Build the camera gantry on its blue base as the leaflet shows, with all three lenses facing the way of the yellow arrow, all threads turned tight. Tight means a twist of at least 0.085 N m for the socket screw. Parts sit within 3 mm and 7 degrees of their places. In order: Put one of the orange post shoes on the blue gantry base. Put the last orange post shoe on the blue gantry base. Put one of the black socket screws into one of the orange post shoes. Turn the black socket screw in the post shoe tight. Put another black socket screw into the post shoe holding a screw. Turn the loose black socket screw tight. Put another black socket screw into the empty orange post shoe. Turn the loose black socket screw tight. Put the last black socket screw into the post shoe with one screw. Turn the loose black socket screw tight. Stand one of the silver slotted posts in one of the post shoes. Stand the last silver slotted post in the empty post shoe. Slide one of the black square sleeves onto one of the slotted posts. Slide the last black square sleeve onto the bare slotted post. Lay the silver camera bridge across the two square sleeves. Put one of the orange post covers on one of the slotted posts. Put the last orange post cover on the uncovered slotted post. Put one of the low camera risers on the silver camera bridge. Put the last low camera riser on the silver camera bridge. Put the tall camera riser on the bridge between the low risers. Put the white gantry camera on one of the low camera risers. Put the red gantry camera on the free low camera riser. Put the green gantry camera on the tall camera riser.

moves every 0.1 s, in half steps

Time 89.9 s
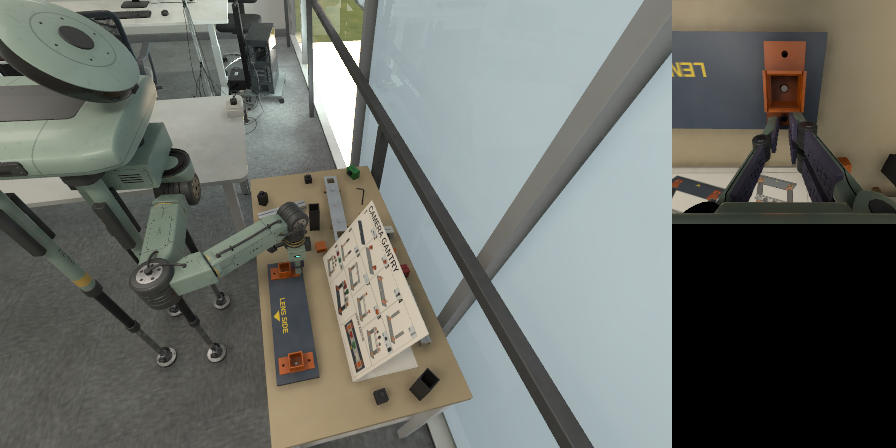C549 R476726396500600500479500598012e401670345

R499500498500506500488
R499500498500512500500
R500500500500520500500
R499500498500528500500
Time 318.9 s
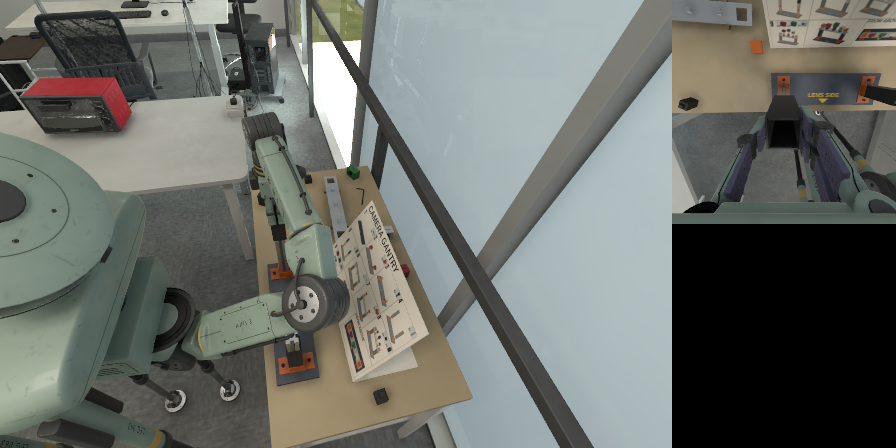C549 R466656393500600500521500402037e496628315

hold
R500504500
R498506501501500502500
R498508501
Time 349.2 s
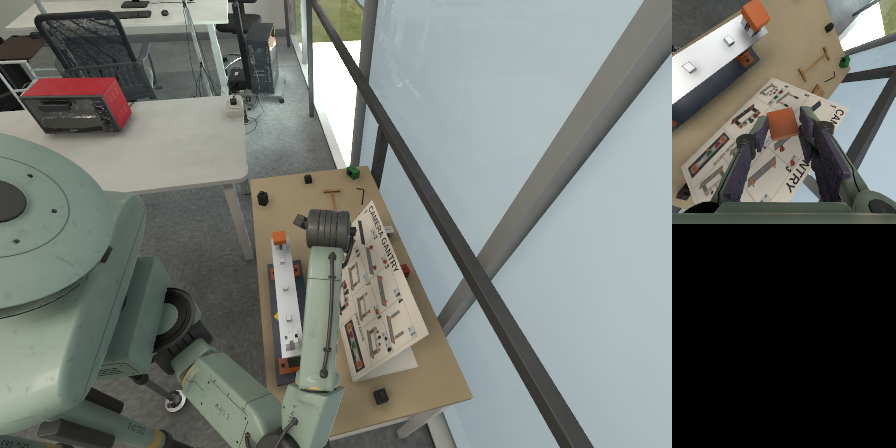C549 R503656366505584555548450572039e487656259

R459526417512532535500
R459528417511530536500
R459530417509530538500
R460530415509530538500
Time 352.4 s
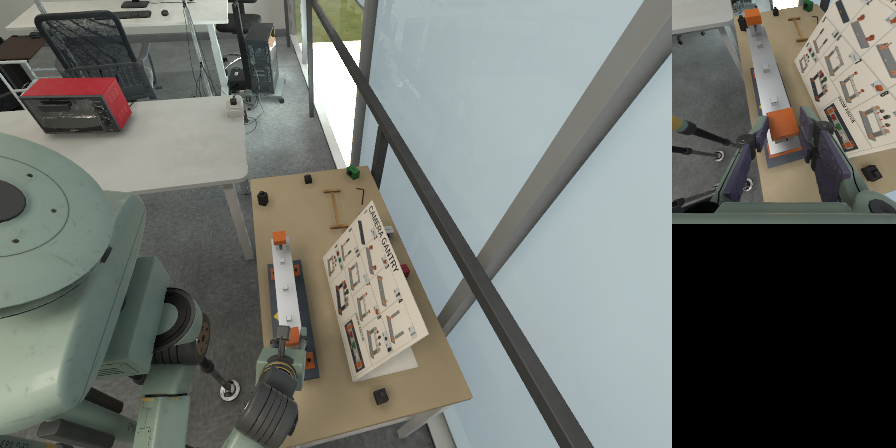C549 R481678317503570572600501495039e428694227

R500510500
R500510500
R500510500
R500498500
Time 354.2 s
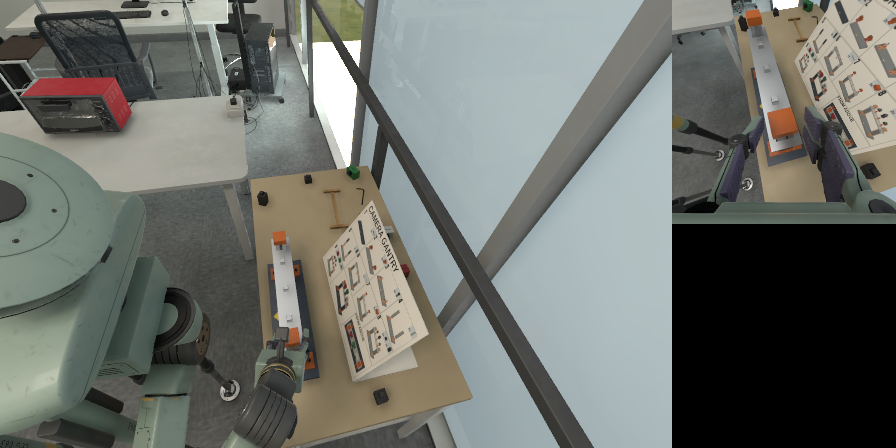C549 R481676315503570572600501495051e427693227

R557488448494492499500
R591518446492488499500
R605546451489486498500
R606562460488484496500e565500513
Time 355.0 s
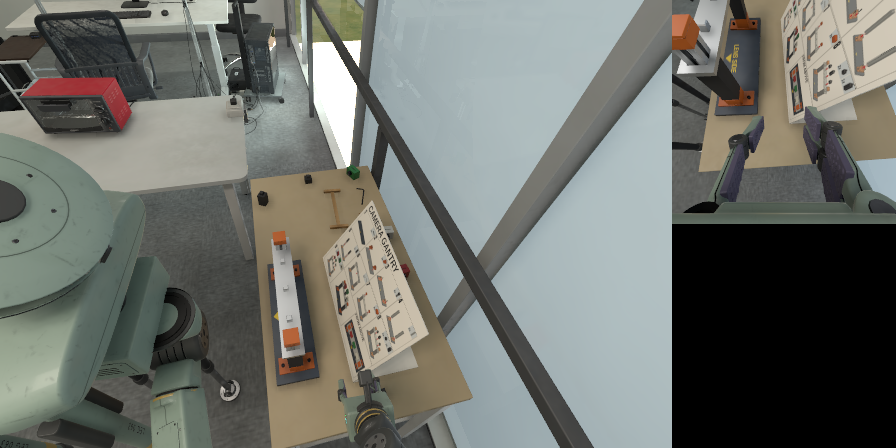C549 R521694296489578561598500518051e451685231

R601580463488486496500e569492529
R586582469490486497500e563506531
R561578479492490499500
R536564489493494497500
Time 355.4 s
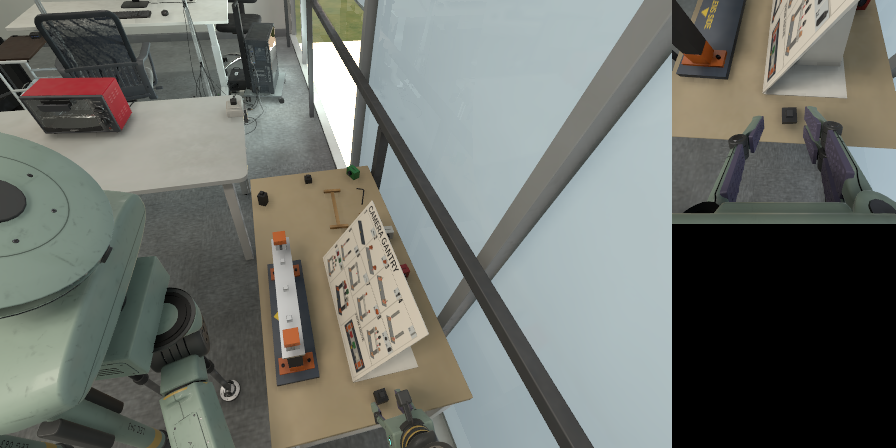C549 R539710290483582555596501528051e465686238

R515532497
R503510498
hold
R500502500
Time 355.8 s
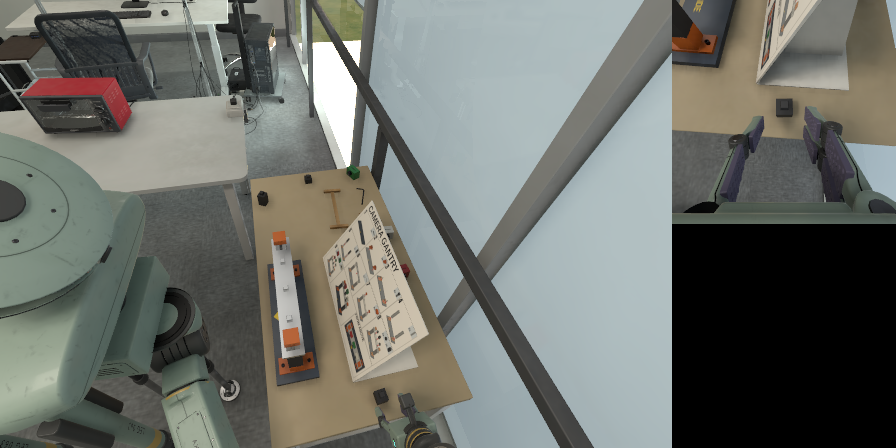C549 R541715289484583554596500529051e466687239

hold
hold
R499514508500498500500
R498532518500496500500
R496540525
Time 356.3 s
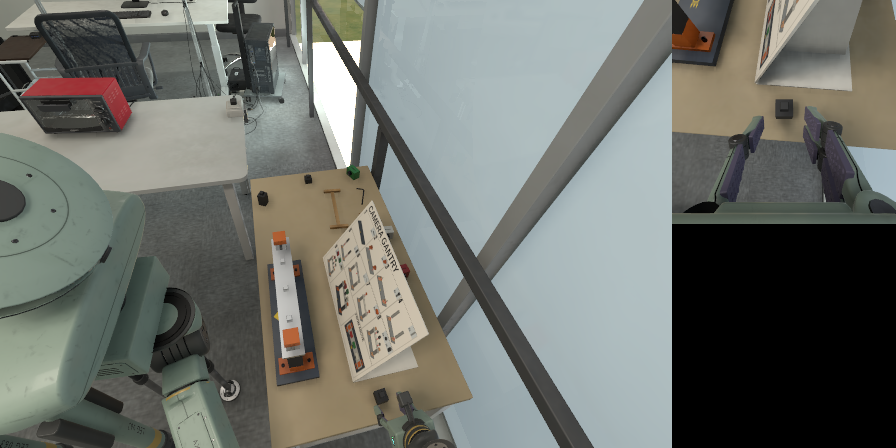C549 R541718291483583553595500530051e466690239

R494536523
R492532520
R494530519
R494526516e498512501
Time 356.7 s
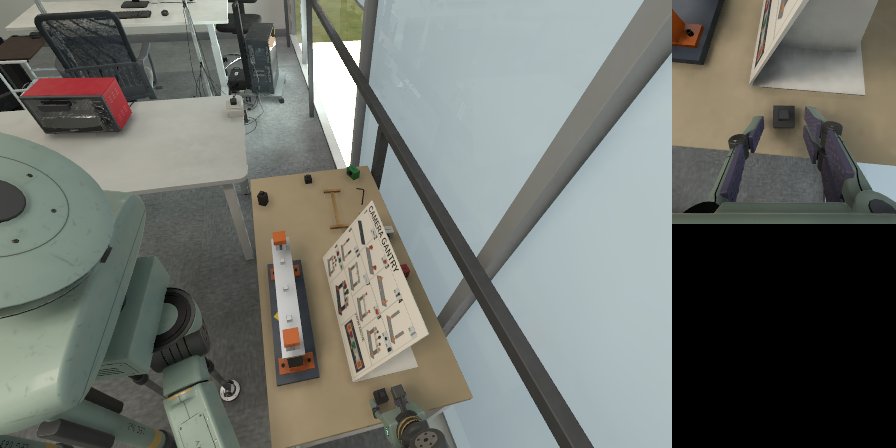C549 R539726296483583553595500531051e465695240

R496520512500500500470e497506500
R497512507e498502501
hold
hold
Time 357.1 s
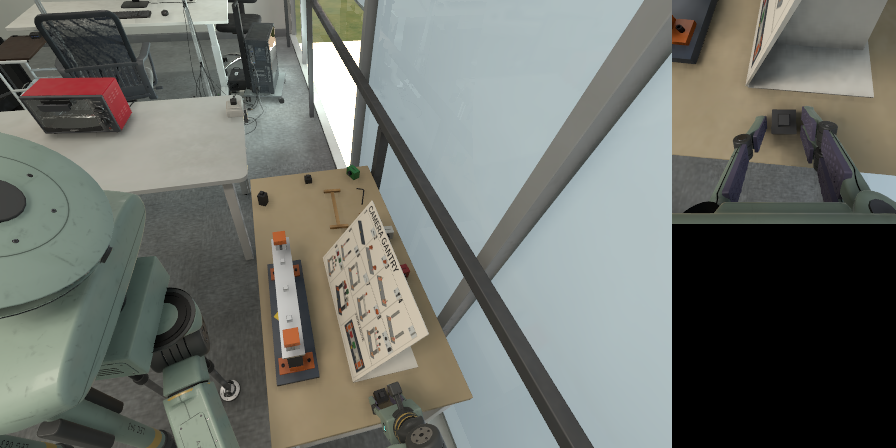C549 R539729298483583553595500531044e465695239

hold
hold
hold
hold
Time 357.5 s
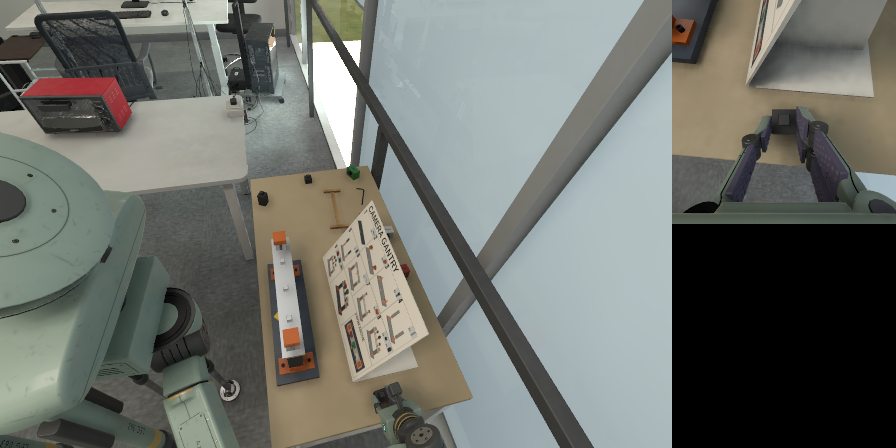C549 R539729298483583553595500531030e465695239

R500498500
R500478500500498500500
R500452500499494498500
R497422502495484496500e521444502
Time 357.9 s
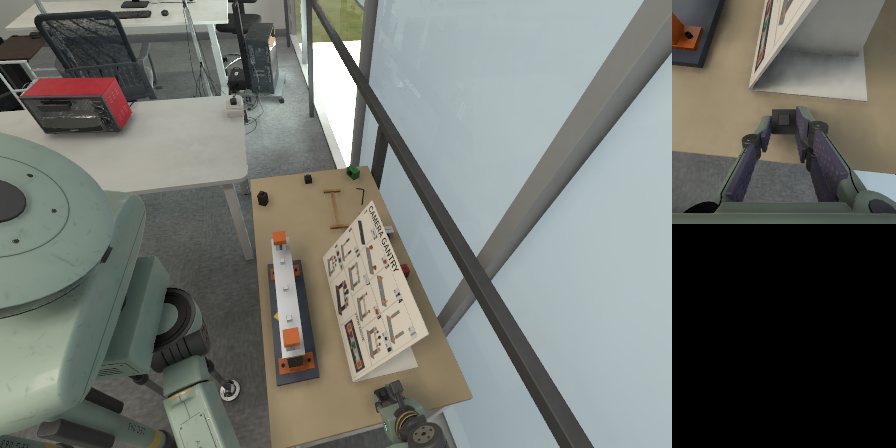C549 R539723298482583552595499533029e466693239

R493396505494472495500e527402503
R487382509492464496500e525368507
R479382512492458496500e518358515
R468392520494456495500e508368521
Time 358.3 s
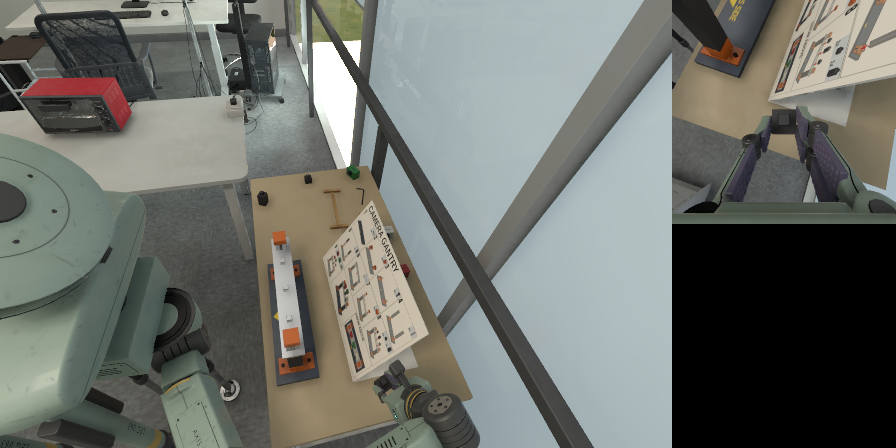C549 R536699299474587542583498556029e470667241

R455400529494454495500e504400524
R440414540493452497500e509438523
R430430549496450501500e512460521
R418446557497448502500e514470520
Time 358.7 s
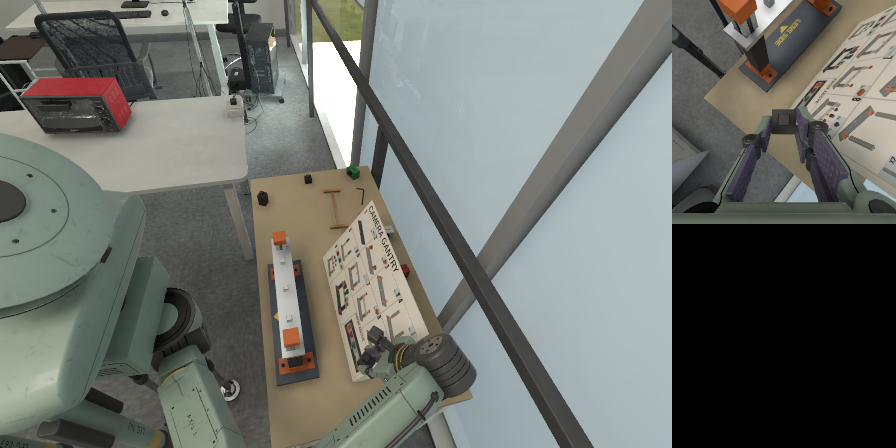C549 R523680308464590526557499582029e471650246

R414460558496450505500e514478520
R410464560497450507500e516476523
R407466563500450507500e514466527
R407470565502452510500e515464529
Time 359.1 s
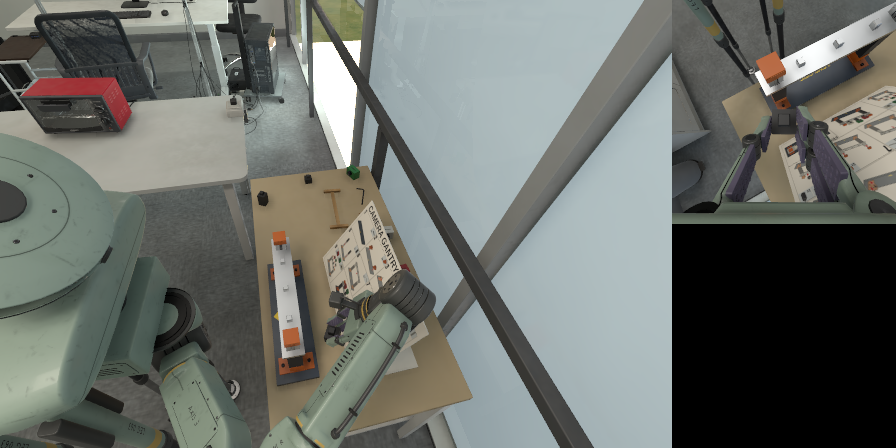C549 R506672319456589511528502596029e474644251

R405478567502454510500e523474533
R407504563502456513500e532494531
R415534557502460513500
R443558540504470512500
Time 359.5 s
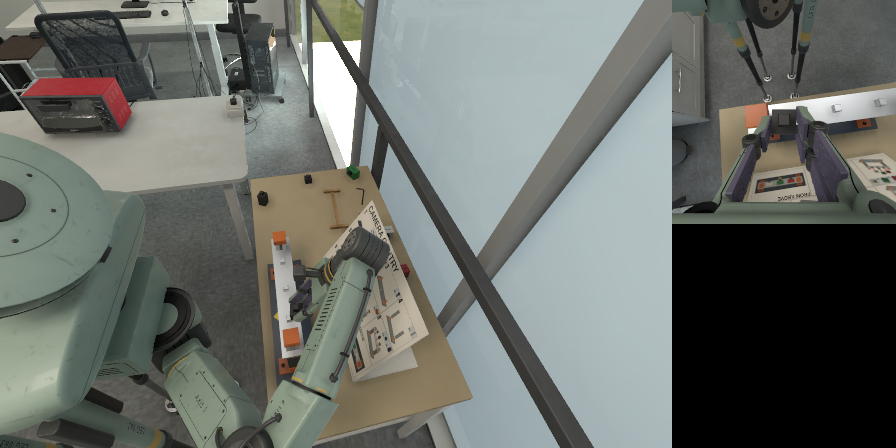C549 R484672333448585492489502599029e480641258

R472566519503480508500
R492548506503488505500
R498520501
hold
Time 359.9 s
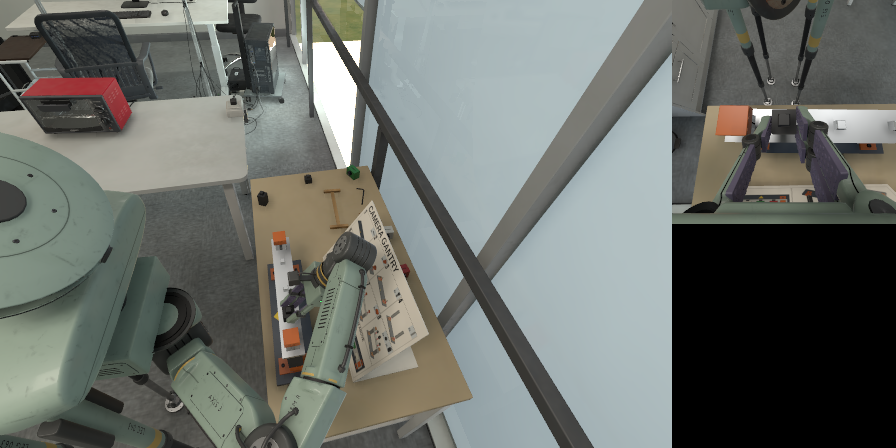C549 R480682336445583488479500598029e484647259

hold
hold
R500502500
R499504498500502497500
R499508498
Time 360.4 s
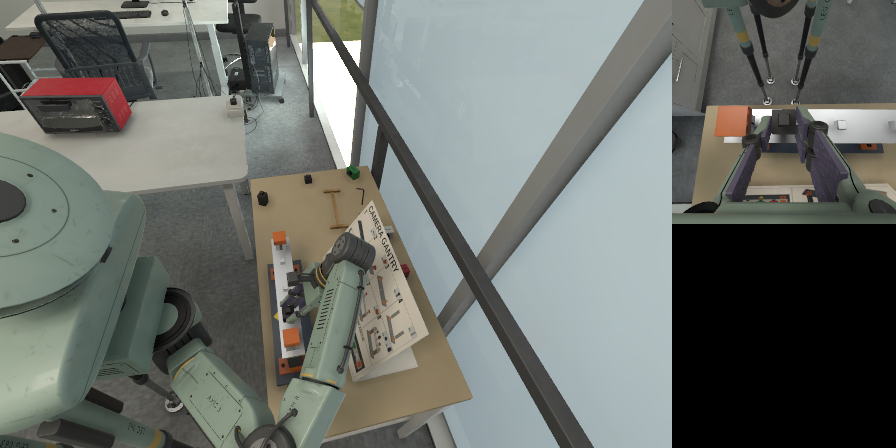C549 R480682336446583489480500598029e484647259

R500510500500500500500
R500510500
R500510500
R500510500
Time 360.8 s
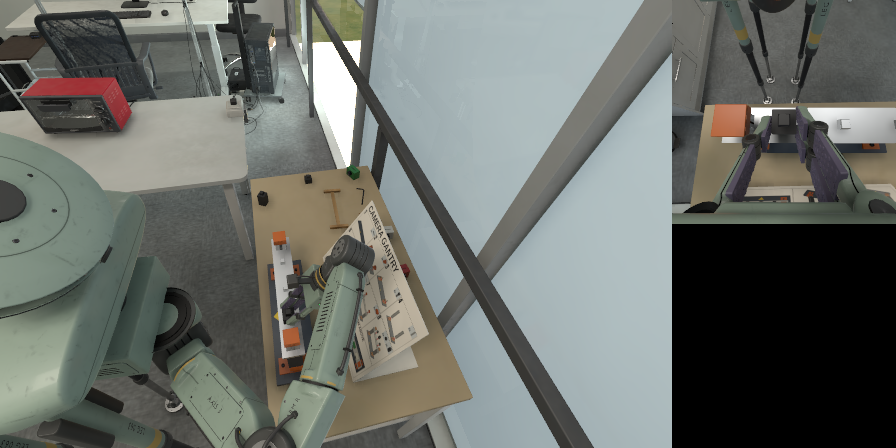C549 R480684336446583489480500598029e484649258

R500510500
R500510500
R500510500
R500510500
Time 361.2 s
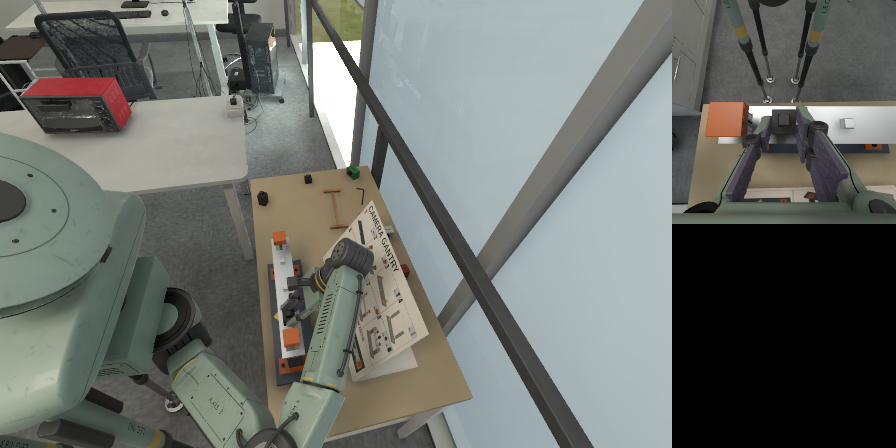C549 R480687336446583489480500598029e484650258

R500508500
R500500500
R500498500
hold
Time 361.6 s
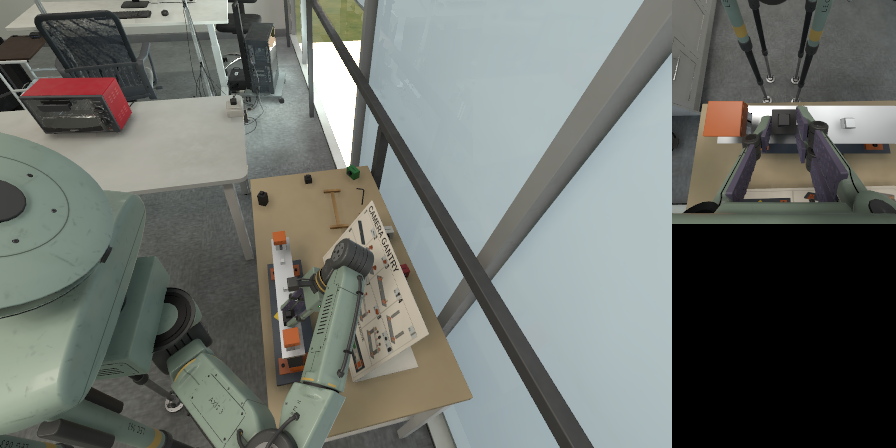C549 R480687336446583489480500598029e484650258

hold
hold
hold
R500498500500500500512
R500496500
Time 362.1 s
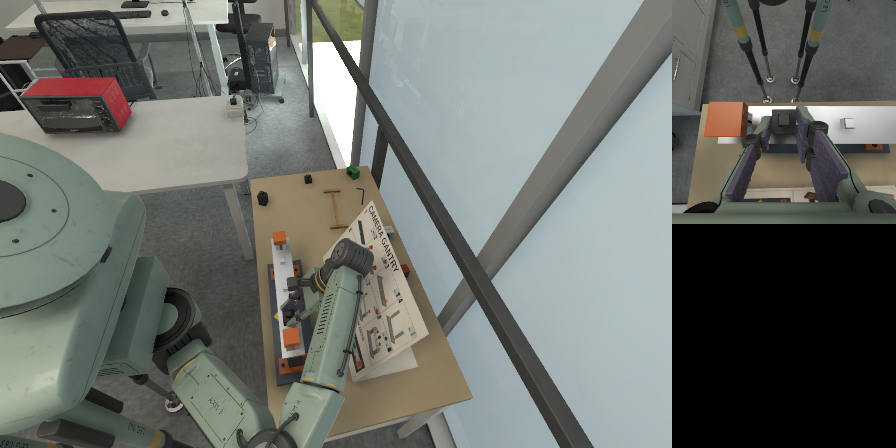C549 R480686336446583489480500598031e484650258

hold
hold
R503498500
R512482504
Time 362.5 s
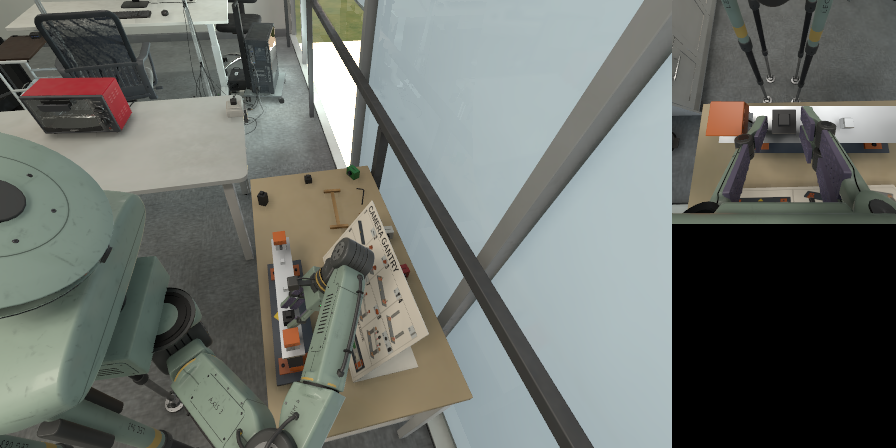C549 R480686336446583489480500598042e484650258

R526460509
R531450537499506498500
R530450571499514496500
R519472601497520492500
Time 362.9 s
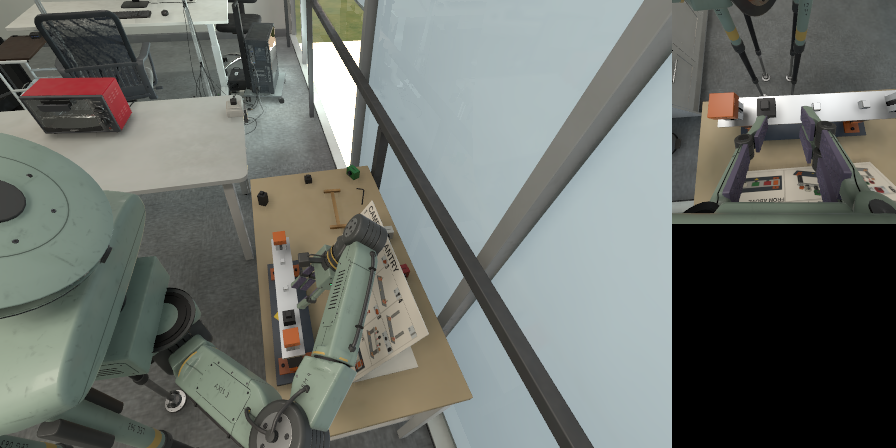C549 R487675347447584492487501599042e488644267

R508500619499524491510e544486577
R500516629499530491500e549508580
R497522629499532491500e548522579
R496526627501534492500e541520579
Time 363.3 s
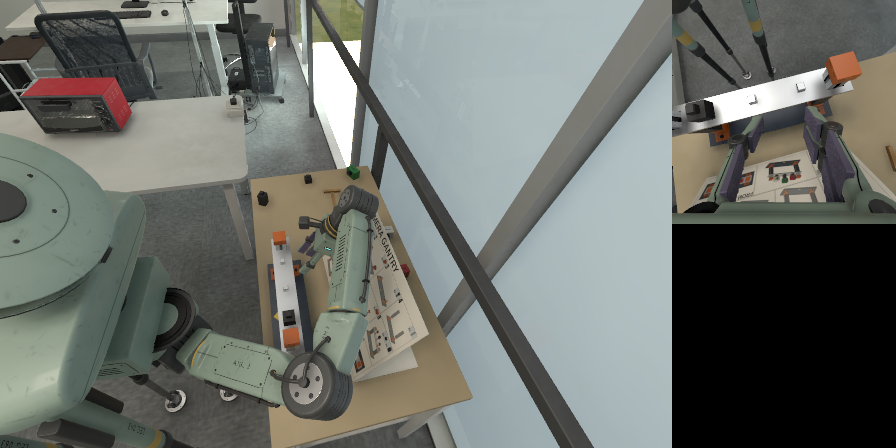C549 R486678374452588501508503600052e498643284

R496528627501536492500e538524578
R496530627501538492500e531520579
R495530628503540493500e527524581
R495530626504540495500
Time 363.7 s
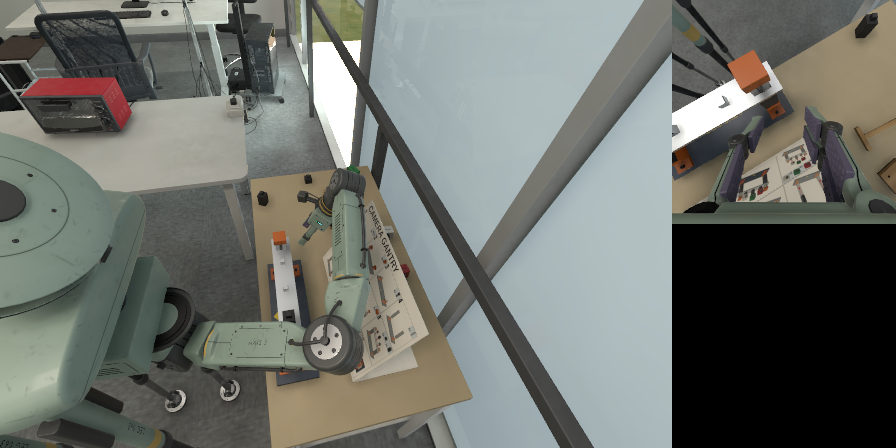C549 R485684402458590514535502594052e504647303

R496530627504542495500
R497530624504542495500
R495530626505542497500e497490576
R496530623506540498500e493490573
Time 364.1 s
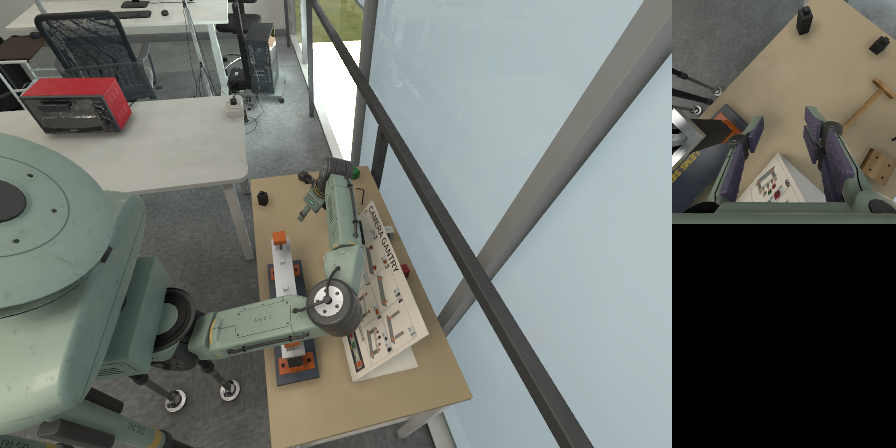C549 R484691429466590526562500579052e505647321

R497530624507542500500e491494577
R496528623507540500500e487498580
R495530626508540501500e484502585
R496532623508538501500e478506584
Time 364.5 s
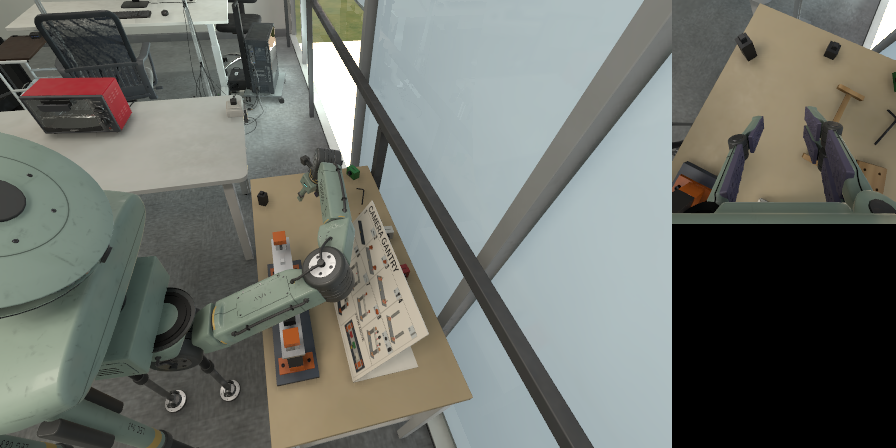C549 R482697456475589538582498558052e502646340

R497532624510536503500e474512589
R497534624510534503500
R497536622510534503500
R496540620510530503500e455526593
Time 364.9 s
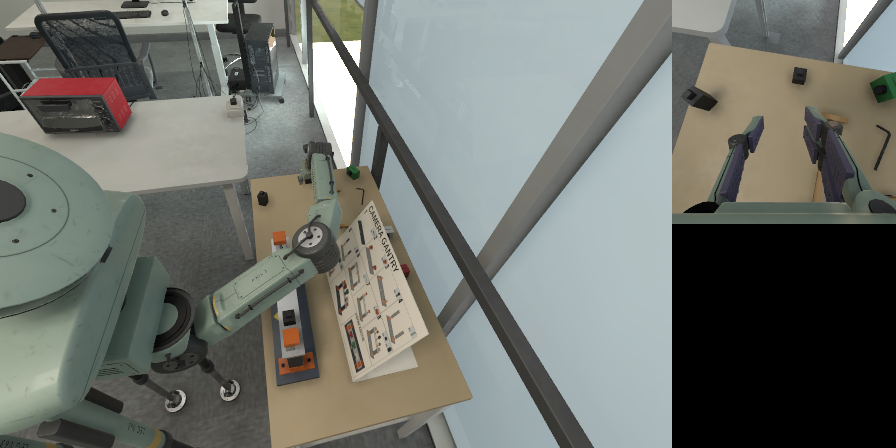C549 R481704483482586548593499536052e494651360

R497546617510528503500e447528591
R497550597510522503500e453534577
R498550567507516503500
R501532533504510499500
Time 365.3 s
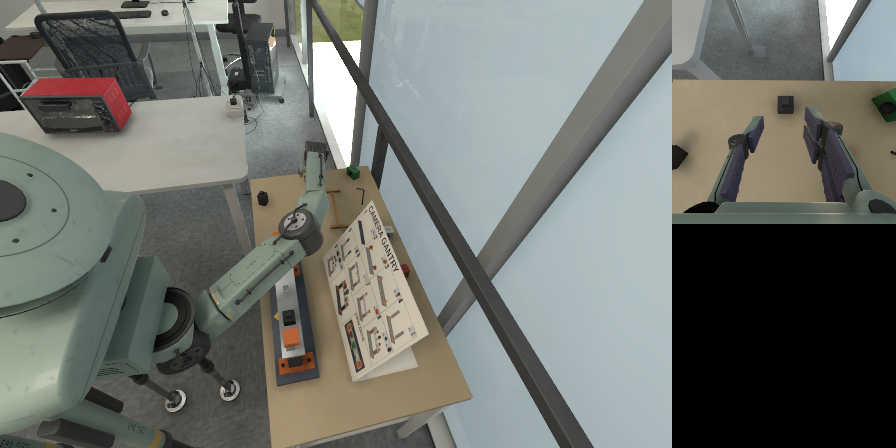C549 R480714501487583554597501523052e484658377

R500514510
hold
hold
R500502500
hold
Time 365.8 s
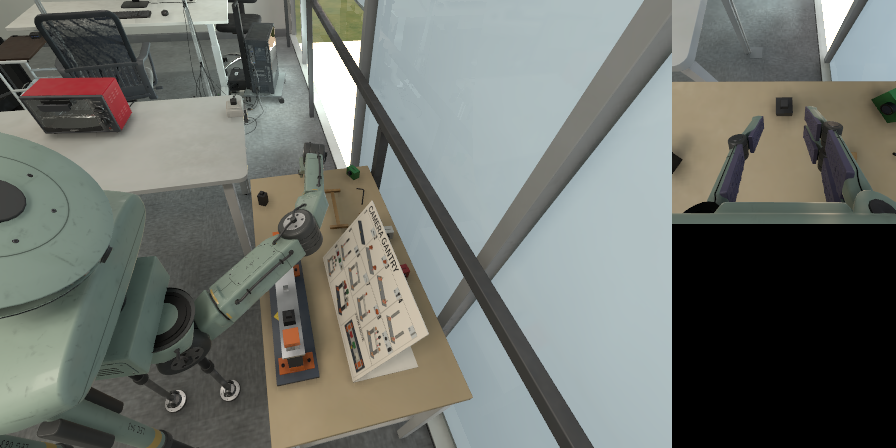C549 R480715501488583555598499521052e483659378

R502500496507500503500
R506500488523498506500
R509506481535498508500
R508514480535498508500
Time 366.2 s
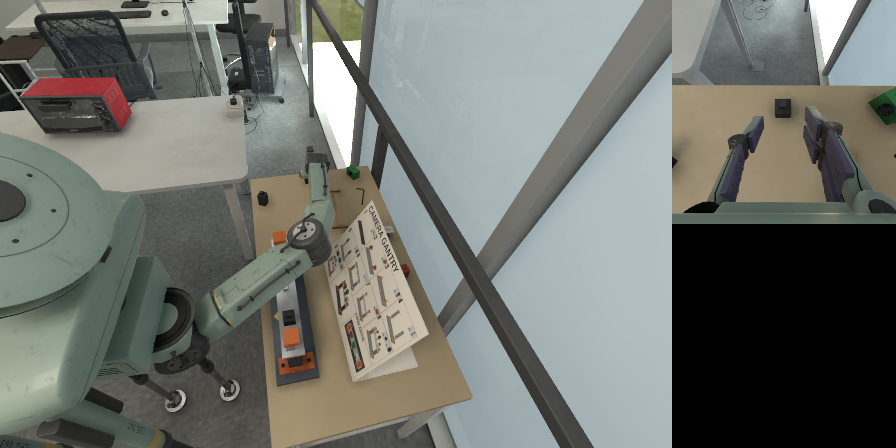C549 R481715500486576563598499522052e491660369

R504516485527498508500
R503510493513498505500
hold
hold
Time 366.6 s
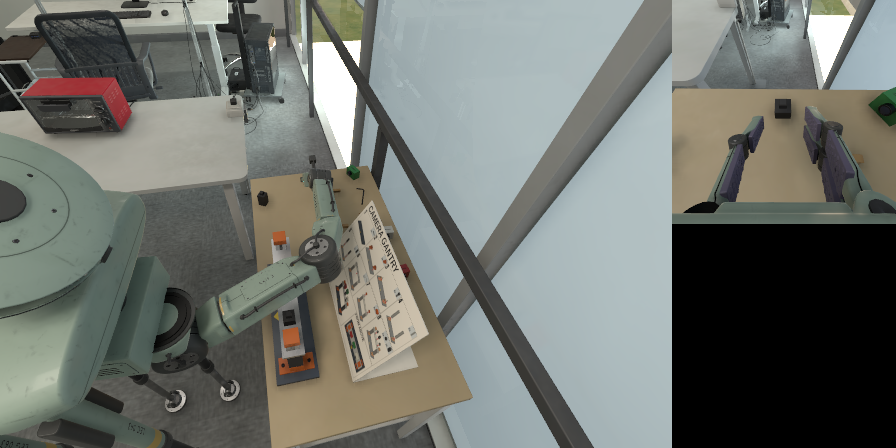C549 R482718497482564574597500523052e496665362

R496514515500498500500
R493526532
R490532539e479526537
R492528535e480520534
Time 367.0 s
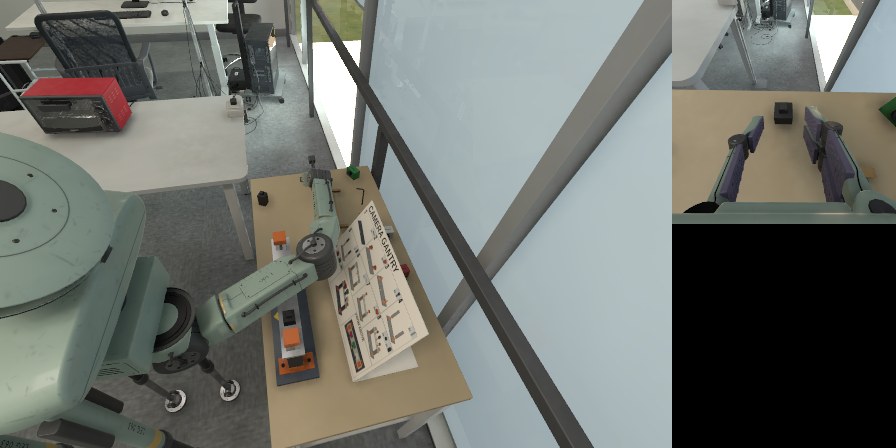C549 R480722503481564574597501524052e493670368

R493526529502500499500e481520528
R494524526
R494520523
R495514518500500500469
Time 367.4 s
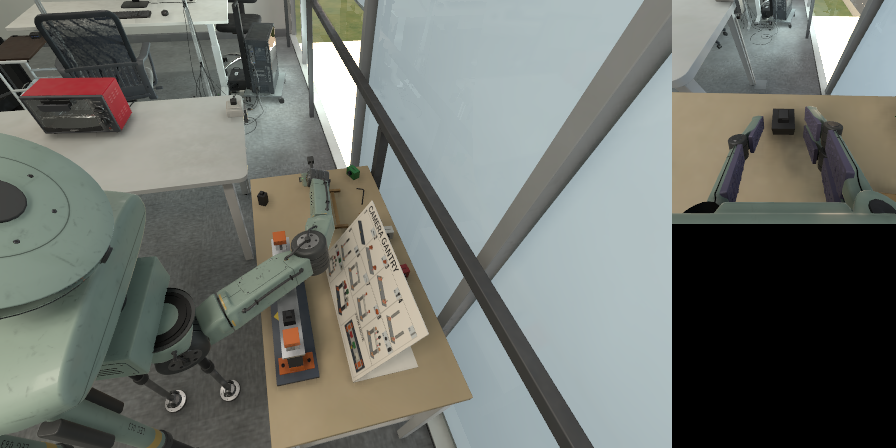C549 R479727509481564574597500524052e489674374

R499508508
hold
R500500500
hold
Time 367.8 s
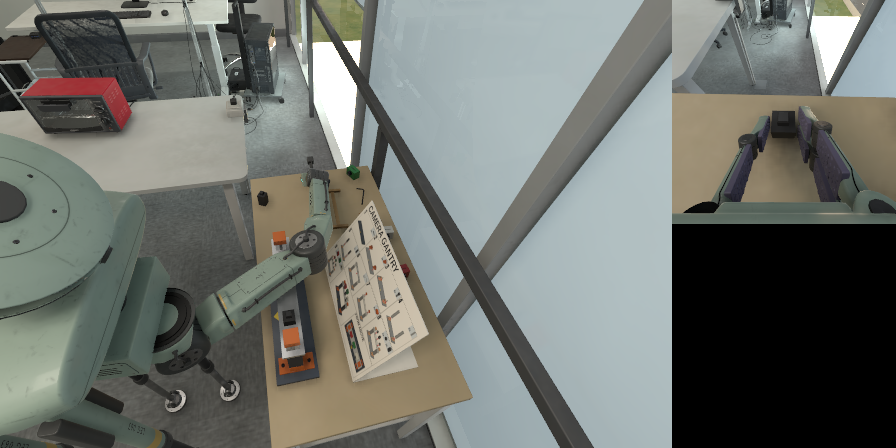C549 R479728510481564574597500525031e488676375

hold
hold
hold
R500496500
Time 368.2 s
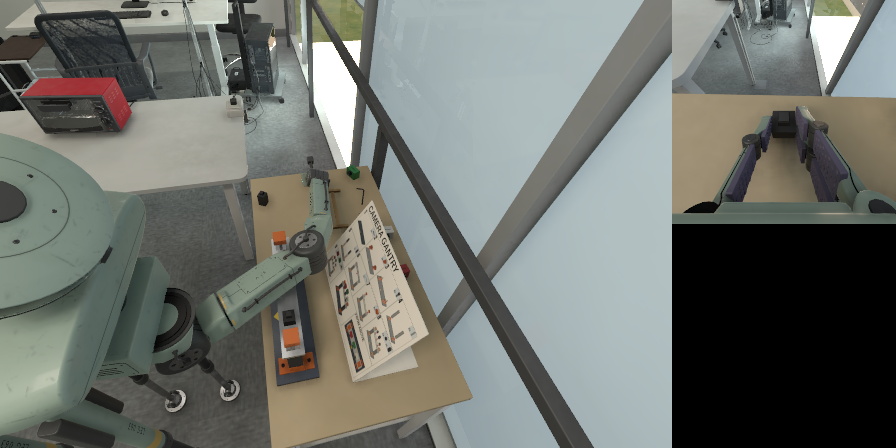C549 R479728510481564574597500524029e488676375

R500472500500498500500
R499442498499494498500
R499410491495486496500
R497386482492480496500e496448501
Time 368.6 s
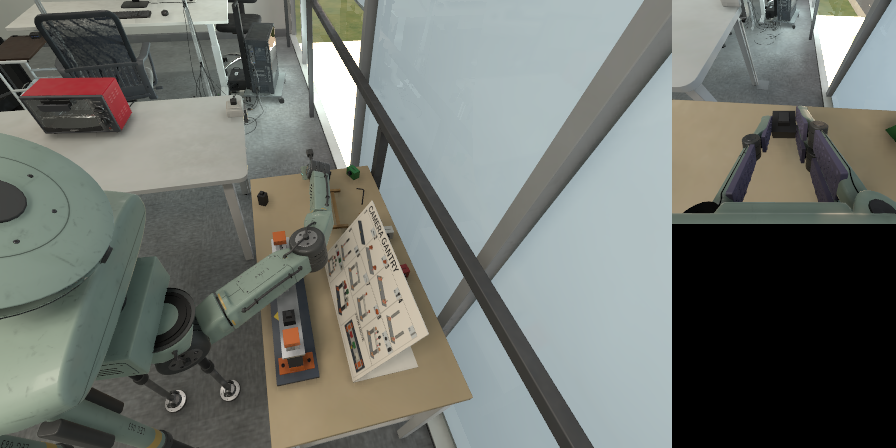C549 R478717509478565573596499529029e488671374

R498378465491474494500e498440494
R496384449491470494500e504446485
R496400427492468496500e515452470
R494414411492464496500
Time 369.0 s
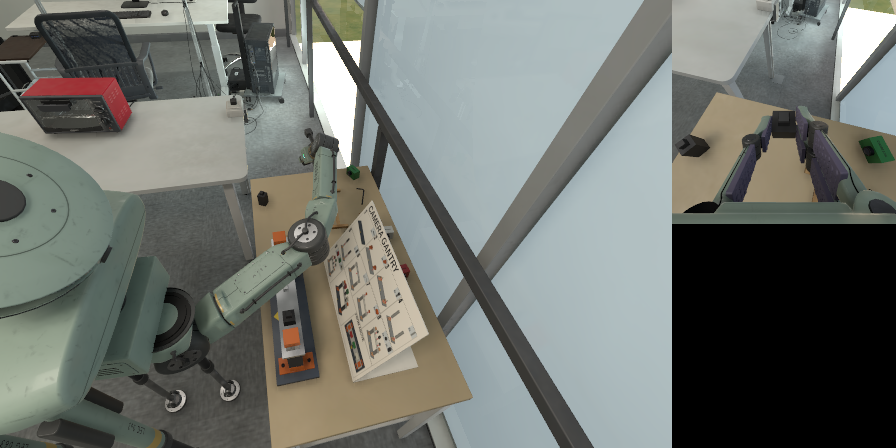C549 R478692498467571563587497549029e490659370

R493430395492462496500
R492444384490460497500
R491460379492460499500e531486437
R492468376493458500500e530490435
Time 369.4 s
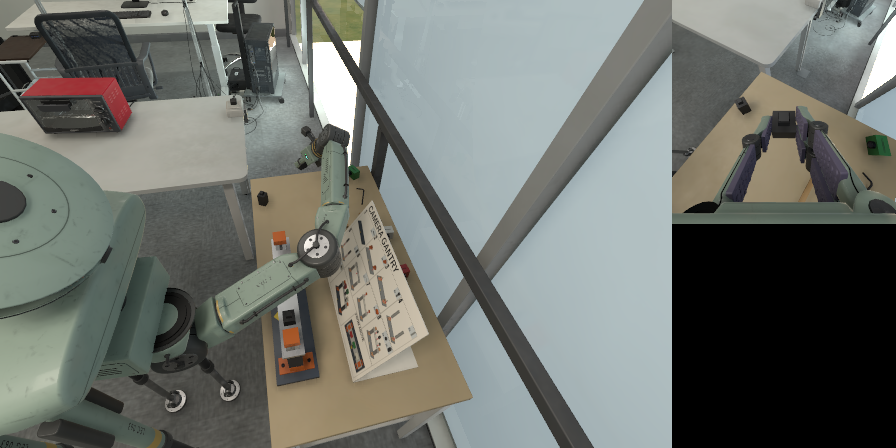C549 R476679474454575548570497571029e497654357

R492474374494456502500e529498436
R492478374494456502500e524504437
R493480371495456503500e522508438
R491480372496456505500e519510440
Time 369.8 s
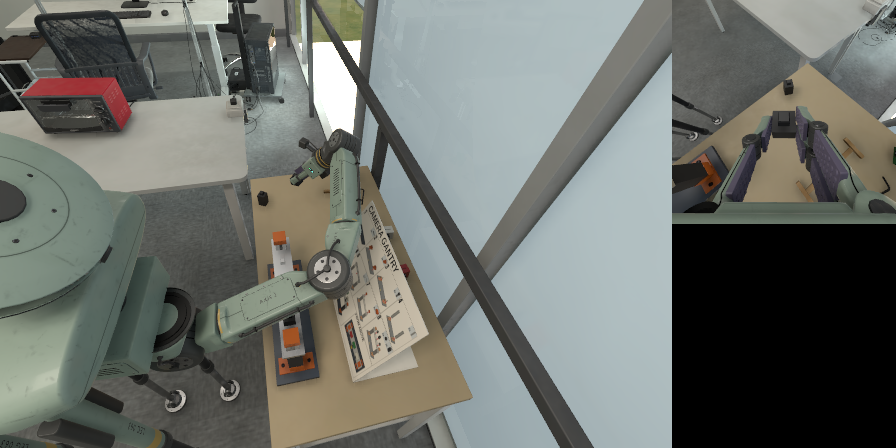C549 R475674447442576530545500589029e503654342

R490480370497458507500e519514440
R491482369497458507500e516516440
R493484371499460508500e515520441
R493486371500462510500e512522438
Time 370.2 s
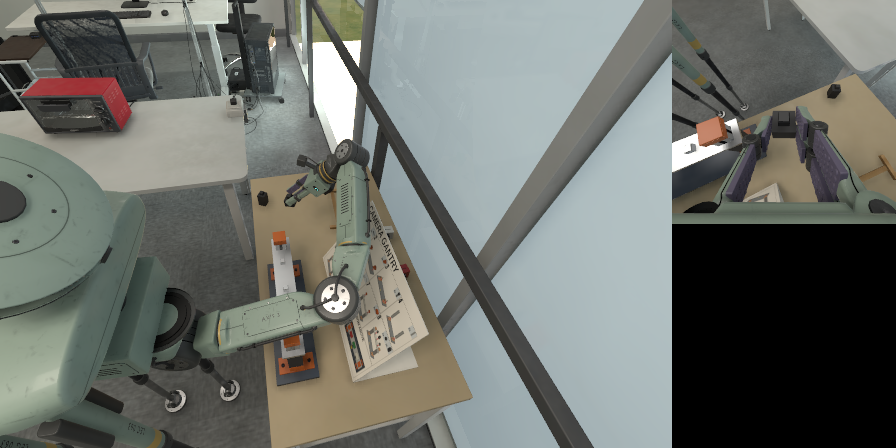C549 R474670419433573511517501599029e507657328

R493490368500462510500e511528436
R493500368498464511500e509534433
R493520375498468511500e505542431
R493542385500472510500
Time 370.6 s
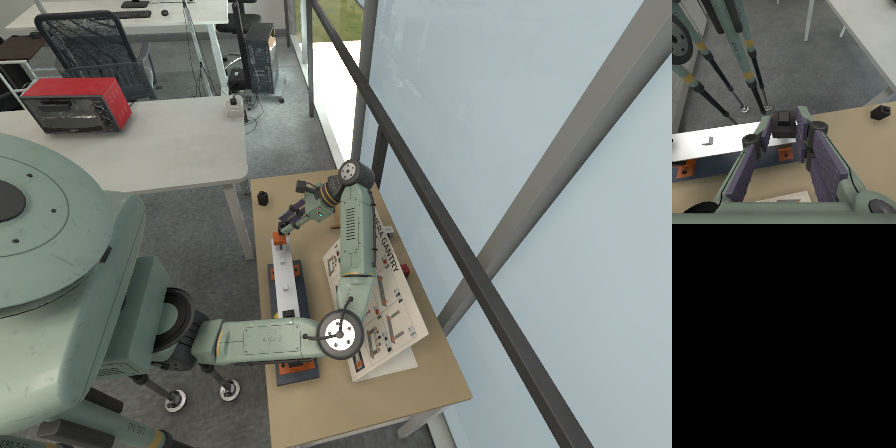C549 R472670391427568493492501600029e509664312

R497558422500478510500
R498562462500484507500
R500542486500490503500
R502502499500500500500
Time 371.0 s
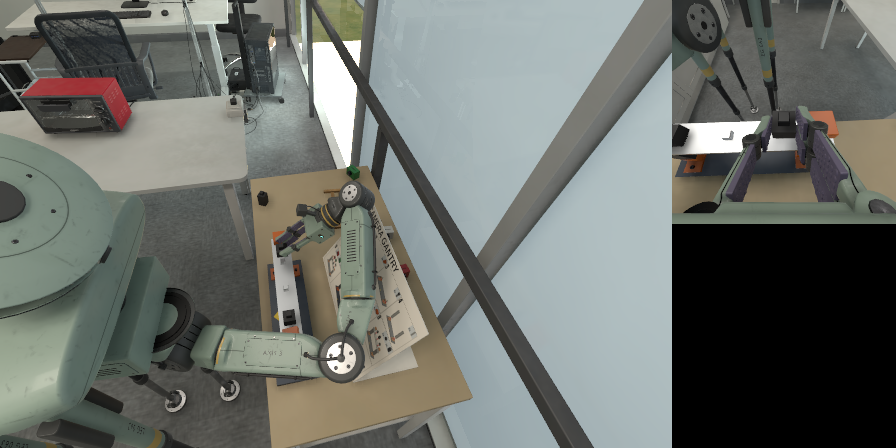C549 R472677381425565486482500598029e510672306

hold
hold
R501502502500500500500
hold
R500500500e499488496
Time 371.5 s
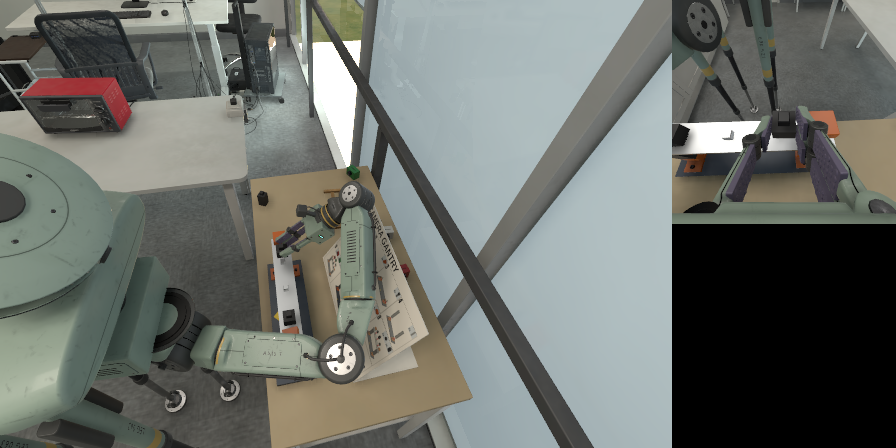C549 R472677381425565487483500598029e509672306

R500498500e498472490
R500496500e495462486
Re495466489
hold
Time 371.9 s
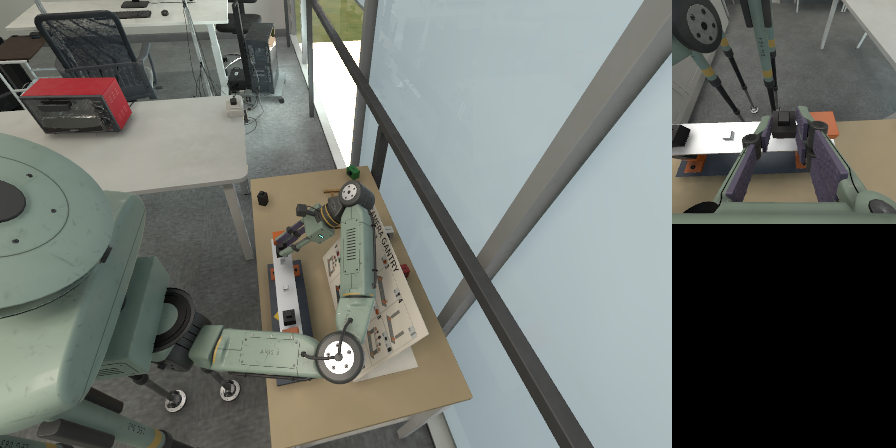C549 R472677381425565487483500598029e509665303

hold
hold
hold
Re499492498
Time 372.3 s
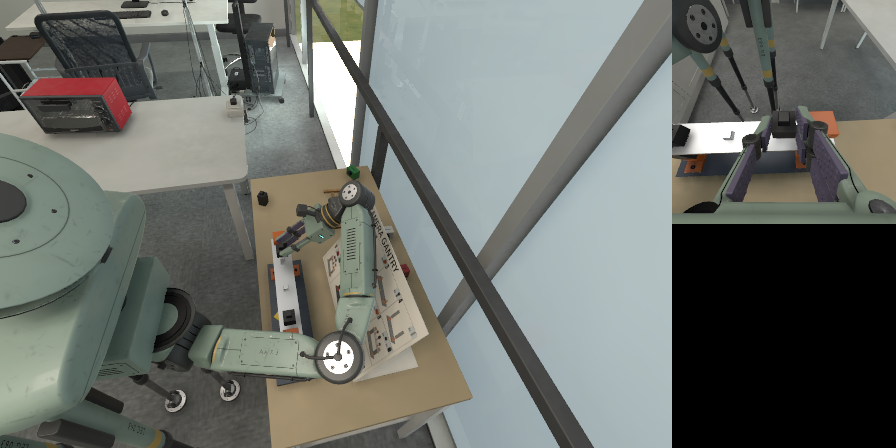C549 R472677381425565487483500599029e509665303

R500498500e493464490
R500496500e488440486
Re484434487
Re480432489
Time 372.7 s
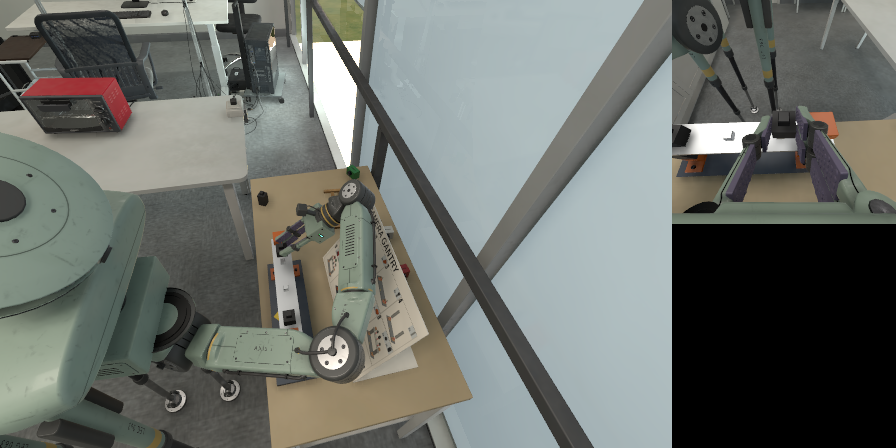C549 R472676381425565487483500598029e506654301

Re478434493
Re475436496
Re479450498
hold
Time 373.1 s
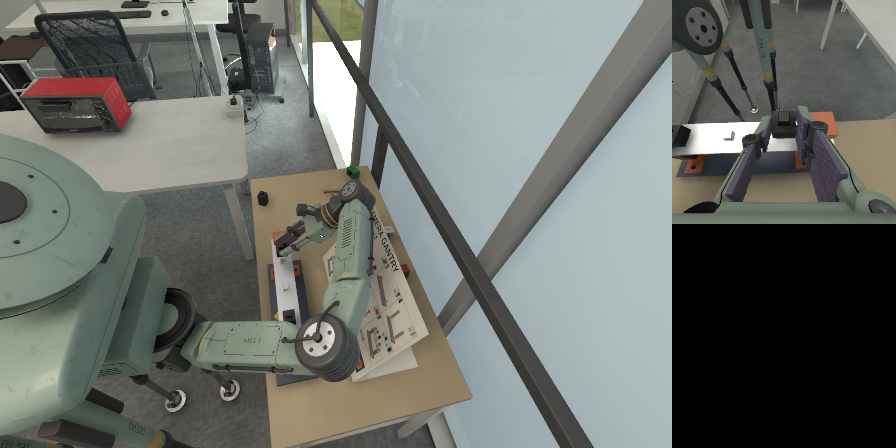C549 R472676381425565487483500599029e501641300

hold
hold
R502474503e507512507
R505446507e513524515
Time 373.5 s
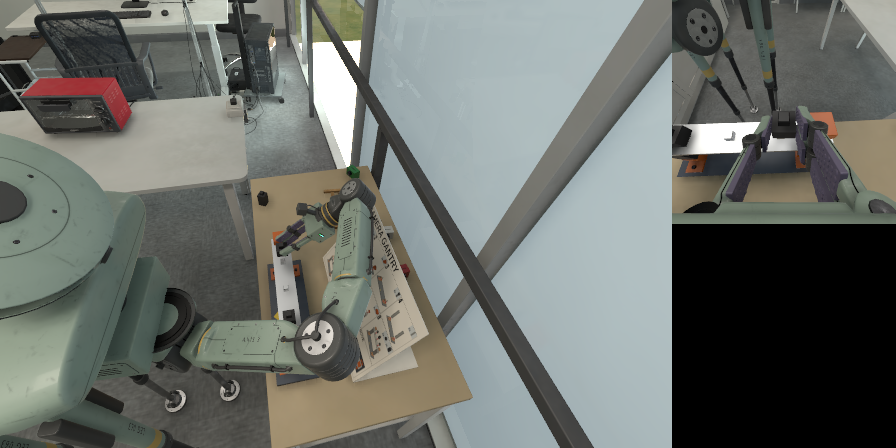C549 R472674381425565487483500599029e502642300

R507442510e515524521
R510452510e512520524
R506472508e507512517
R501492502
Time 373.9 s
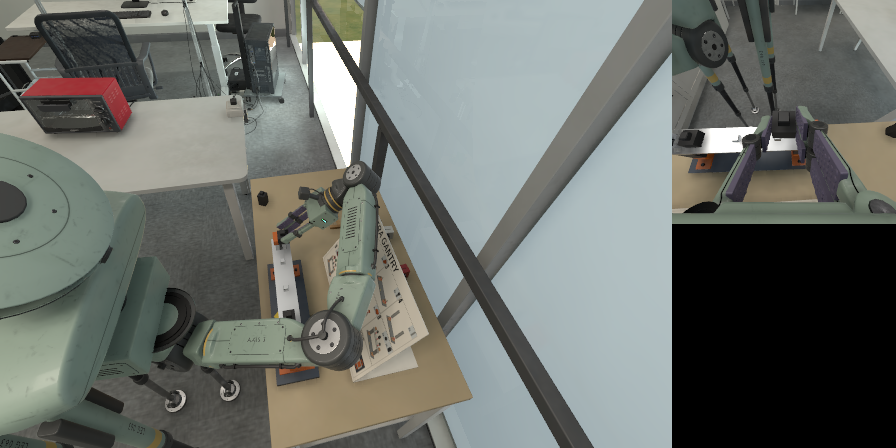C549 R474664383425565487483500599029e504646304

hold
hold
hold
B498502500
B495506500
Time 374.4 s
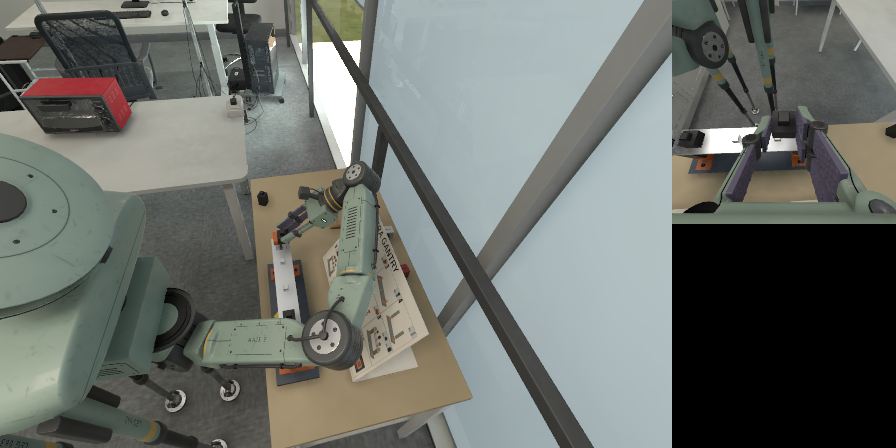C549 R474664383425565487483500599029e504646304

B492512500
B488516500
B485520500
B482524500
